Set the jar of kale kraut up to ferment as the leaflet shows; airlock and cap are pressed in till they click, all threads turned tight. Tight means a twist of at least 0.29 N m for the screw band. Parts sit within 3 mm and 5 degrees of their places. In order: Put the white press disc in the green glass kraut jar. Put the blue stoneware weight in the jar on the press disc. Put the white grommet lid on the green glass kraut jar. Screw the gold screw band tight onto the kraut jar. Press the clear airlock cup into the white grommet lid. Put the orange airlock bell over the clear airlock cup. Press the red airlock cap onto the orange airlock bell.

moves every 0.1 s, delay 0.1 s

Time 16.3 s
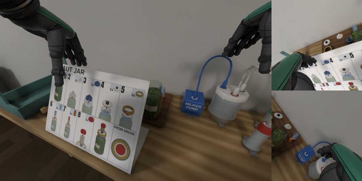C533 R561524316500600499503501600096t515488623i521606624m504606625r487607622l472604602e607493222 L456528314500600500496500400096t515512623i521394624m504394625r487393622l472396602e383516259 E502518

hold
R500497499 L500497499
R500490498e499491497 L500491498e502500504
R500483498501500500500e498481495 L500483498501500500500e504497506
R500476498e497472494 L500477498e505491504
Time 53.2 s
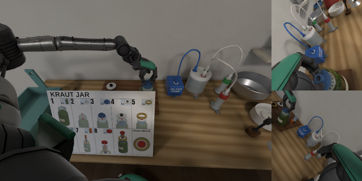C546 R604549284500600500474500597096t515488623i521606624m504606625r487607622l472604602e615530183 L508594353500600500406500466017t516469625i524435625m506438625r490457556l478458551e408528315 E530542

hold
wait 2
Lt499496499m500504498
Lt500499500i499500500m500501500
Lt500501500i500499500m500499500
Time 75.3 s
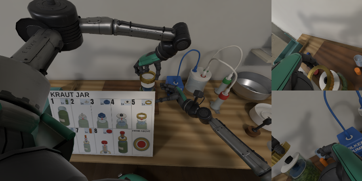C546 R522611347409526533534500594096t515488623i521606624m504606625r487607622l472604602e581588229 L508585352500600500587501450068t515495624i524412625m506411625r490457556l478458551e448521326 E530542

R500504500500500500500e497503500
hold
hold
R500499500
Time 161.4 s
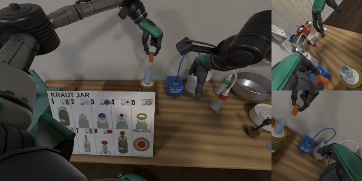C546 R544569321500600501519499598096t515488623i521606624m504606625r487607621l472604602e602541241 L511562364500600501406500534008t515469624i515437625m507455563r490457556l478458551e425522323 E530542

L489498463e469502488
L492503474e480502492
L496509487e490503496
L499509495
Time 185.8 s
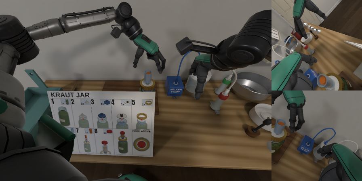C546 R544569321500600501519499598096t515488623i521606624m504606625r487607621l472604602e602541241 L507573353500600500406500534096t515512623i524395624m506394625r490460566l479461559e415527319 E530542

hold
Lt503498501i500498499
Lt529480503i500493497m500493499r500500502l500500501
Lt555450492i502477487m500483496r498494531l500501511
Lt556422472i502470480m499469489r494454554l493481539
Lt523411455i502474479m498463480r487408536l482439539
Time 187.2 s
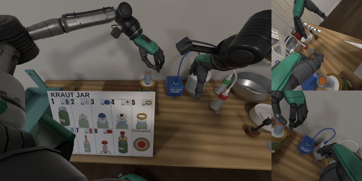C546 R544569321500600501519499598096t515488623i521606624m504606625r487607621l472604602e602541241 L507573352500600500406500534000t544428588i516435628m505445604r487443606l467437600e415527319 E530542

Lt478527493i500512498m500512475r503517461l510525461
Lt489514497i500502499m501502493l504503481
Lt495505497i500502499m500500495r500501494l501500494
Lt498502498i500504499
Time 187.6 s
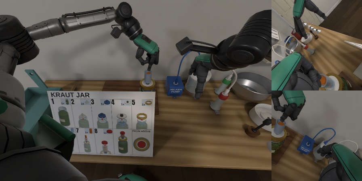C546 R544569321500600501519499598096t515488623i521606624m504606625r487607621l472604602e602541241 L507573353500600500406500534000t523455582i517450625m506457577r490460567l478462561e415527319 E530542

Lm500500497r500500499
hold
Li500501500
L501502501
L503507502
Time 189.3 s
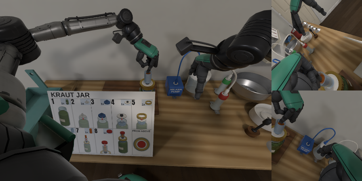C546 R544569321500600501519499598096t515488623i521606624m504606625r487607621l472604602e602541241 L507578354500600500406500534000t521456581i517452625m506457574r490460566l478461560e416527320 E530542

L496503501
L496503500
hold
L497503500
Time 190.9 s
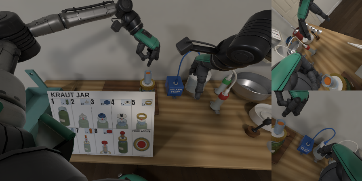C546 R544569321500600501519499598096t515488623i521606624m504606625r487607621l472604602e602541241 L507569354500600500406500534000t521456581i517452625m506457574r490460566l478461560e416525320 E530542

hold
hold
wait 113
Lt500500504i500495502m500500502
Lt498504522i500484504m499499515
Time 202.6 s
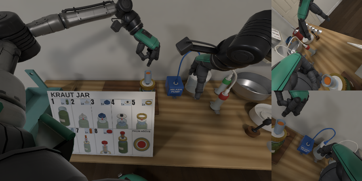C546 R544569321500600501519499598096t515488623i521606624m504606625r487607621l472604602e602541241 L507569354500600500406500534000t521456581i517451625m506457575r490460566l478461560e417525320 E530542

Lt496524540i500464504m499482538
Lt495548538i505451499m500451546l501500500
Lt496551521i506460497m501442534
Lt498531505i504481497m501454513
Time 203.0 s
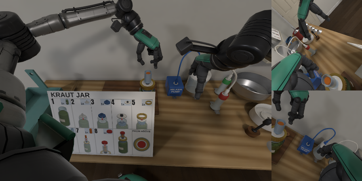C546 R544569321500600501519499598096t515488623i521606624m504606625r487607621l472604602e602541241 L507569354500600500406500534071t516497625i521405627m505416624r490460566l478461560e417525320 E530542

Lt499514498i503489497
Lt500505498m500493499
Lt500504499
hold
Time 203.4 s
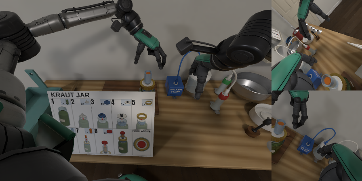C546 R544569321500600501519499598096t515488623i521606624m504606625r487607621l472604602e602541241 L507569354500600500406500534096t515511623i524395624m506394625r490460566l479461560e417525320 E530542

hold
hold
L491501498t500493502i500502501m500502500
L481502497t500488501i500508501m500508500
L470504495500501500500t500485501i500511501m500512500
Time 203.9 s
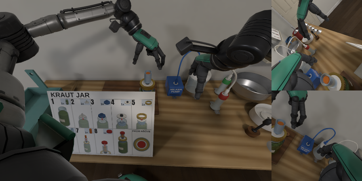C546 R544569321500600501519499598096t515488623i521606624m504606625r487607621l472604602e602541241 L504570354500600500406500534094t515506625i524398625m506397625r490460566l479461560e413526318 E530542

L462507494500503500500t500489500i500512500m500512500
L453510493500503500500t499489500i500511500m500512500
L448511492500503500500t499495500i500510500m500511500
L447514492499503500500t500495500i500504500m500505500
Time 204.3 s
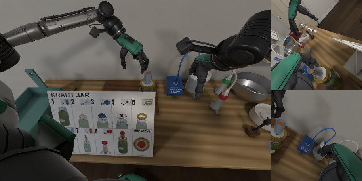C546 R544569321500600501519499598096t515488623i521606624m504606625r487607621l472604602e602541241 L485574351500600501407500537064t515492625i523413626m506413625r490460566l479461560e400529310 E530542

L448518492499504500500t500501500i500499500m501500500
L453527492499504501500t500495500i500501500m500501500r500500499l500499499
L459536493500504501500t500499500m500502500r500501500l500499500
L470545495500504501500t500498500i500501500m500502500r500500499
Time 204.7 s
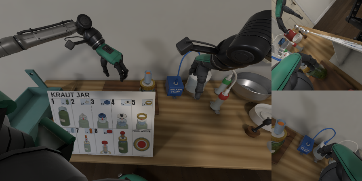C546 R544569321500600501519499598096t515488623i521606624m504606625r487607621l472604602e602541241 L466585348500600500409500542059t515489625i523415626m506415625r490460566l478461559e390533300 E530542

L480550497500503500500t500493500i500504500m500505500r500500498l501500498
L489554499500503500500t500501500i500501500m500501500r500499500l501500500
L496555499500504501500r500500501
L499554499500504501500m500498500
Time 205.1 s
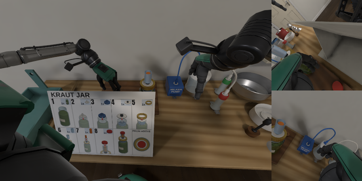C546 R544569321500600501519499598096t515488623i521606624m504606625r487607621l472604602e602541241 L460607347500600500412500547056t515489625i523417626m506417625r490460565l479461559e391536300 E530542

L500551500500503500500e513504516
L500543500
L500533501501501500500
L499525499
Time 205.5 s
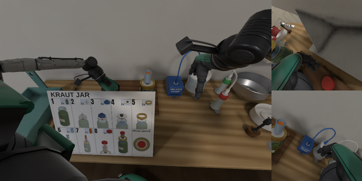C546 R544569321500600501519499598096t515488623i521606624m504606625r487607621l472604602e602541241 L460625347500600499413501550059t515490625i523416626m506416625r490460566l479461560e396538306 E530542

L499517499
L500508499
hold
hold
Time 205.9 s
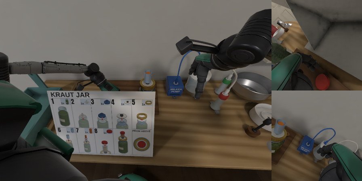C546 R544569321500600501519499598096t515488623i521606624m504606625r487607621l472604602e602541241 L460630347500600500413500550059t515490625i523416626m506416625r490460566l479461560e397539307 E530542

hold
hold
hold
L500499500
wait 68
L501500501
L501502501
L501503501
L501504501
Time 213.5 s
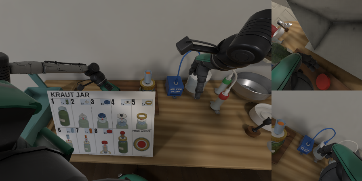C546 R544569321500600501519499598096t515488623i521606624m504606625r487607621l472604602e602541241 L460630347500600500413500550059t515490625i523416626m506416625r490460566l479461560e398539307 E530542

L501505502
L500505501
L500505501
L500505500
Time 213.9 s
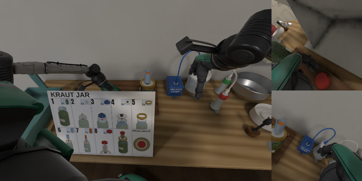C546 R544569321500600501519499598096t515488623i521606624m504606625r487607621l472604602e602541241 L460632348500600500413500550059t515490625i523416626m506416625r490460566l479461560e399540308 E530542

L501505500
L500504500
L500504500
L500505500
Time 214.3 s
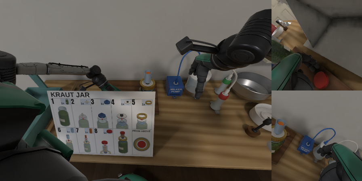C546 R544569321500600501519499598096t515488623i521606624m504606625r487607621l472604602e602541241 L461635348500600500413500550059t515490625i523416626m506416625r490460566l479461560e400540309 E530542

L500505499
L500504499
L500500500
hold
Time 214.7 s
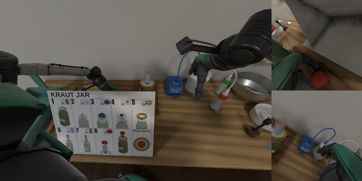C546 R544569321500600501519499598096t515488623i521606624m504606625r487607621l472604602e602541241 L461636348501600500413501550058t515490625i523417626m506416625r490460566l479461560e400541310 E530542

hold
hold
hold
hold
hold
Li501500500
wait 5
Li499500500
hold
Lm500499501
hold
hold
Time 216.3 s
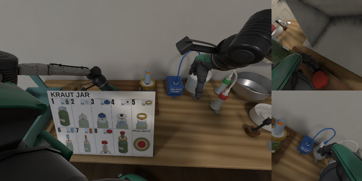C546 R544569321500600501519499598096t515488623i521606624m504606625r487607621l472604602e602541241 L461636348500600500413500550059t515490625i523416626m507416625r490460566l479461560e400541309 E530542

hold
hold
hold
Lm500499500
hold
hold
L500500500
hold
hold
hold
hold
hold
hold
hold
hold
Lm501499500
hold
hold
Lm500499500
hold
hold
Lm499499500
hold
hold
hold
hold
Lm500501500
hold
hold
hold
hold
hold
hold
hold
Lm501501500
hold
hold
hold
hold
hold
Lm499500500
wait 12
Lm501500501
hold
hold
hold
Lm500499500
hold
hold
hold
Lm500499500
hold
hold
hold
Lm500499500
hold
hold
hold
hold
Lm500499500
hold
hold
hold
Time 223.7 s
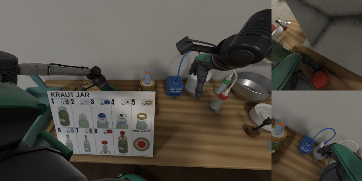C546 R544569321500600501519499598096t515488623i521606624m504606625r487607621l472604602e602541241 L461636348500600500413500550059t515490625i523416626m506416625r490460566l479461560e400541309 E530542

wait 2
Lt500499500i500501500m500501500
Lt500496500i500505500m500505500
hold
Lt500496500i500505500m500505500
Lt500496500i500505500m500505500
Lt500496500i500505500m500505500
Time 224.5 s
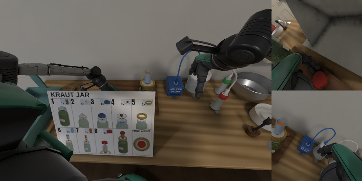C546 R544569321500600501519499598096t515488623i521606624m504606625r487607621l472604602e602541241 L461636348500600500413500550048t515486625i523423626m506422625r490460566l479461560e400541309 E530542

Lt500496500i500505500m500505500
Lt500496500i500506500m500505500
Lt500496500i500506500m500505500
Lt500495500i500506500m500505500
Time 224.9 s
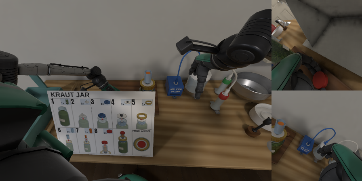C546 R544569321500600501519499598096t515488623i521606624m504606625r487607621l472604602e602541241 L461636348500600500413500550038t515482625i523428626m506428625r490460566l479461560e400541309 E530542

Lt500500499i500501500m500505500
L499500500t500496499i500503499m500501499
Lt501486497i499507498m500504498r500500498l500500498
Lt501481497i499509498m500506498r500500497
Ll500500497
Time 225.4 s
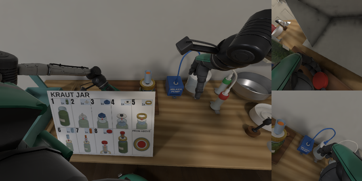C546 R544569321500600501519499598096t515488623i521606624m504606625r487607621l472604602e602541241 L461636348500600500413500550035t515481624i524430625m506430625r490460565l479461559e400541309 E530542

Li499509498m500507498r500500497
Lr500500497l501499498
Lr500500497l501499498
hold
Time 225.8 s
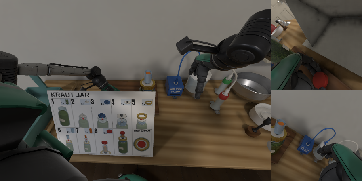C546 R544569321500600501519499598096t515488623i521606624m504606625r487607621l472604602e602541241 L461636348500600500413500550035t515480624i524430626m506430625r490460561l479460556e400541309 E530542

Lr500500497l500500498
hold
Lt502484497r500499497l500500498
hold
L500498499l500499498
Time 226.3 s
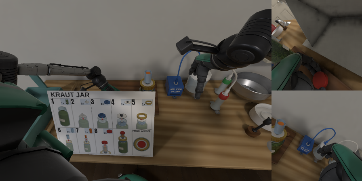C546 R544569321500600501519499598096t515488623i521606624m504606625r487607621l472604602e602541241 L461636348500600500413500550035t515480624i524430626m506430625r491459557l479460553e400541309 E530542

L500494499
L500487500r499499499
L500478500
L501468500500499500500
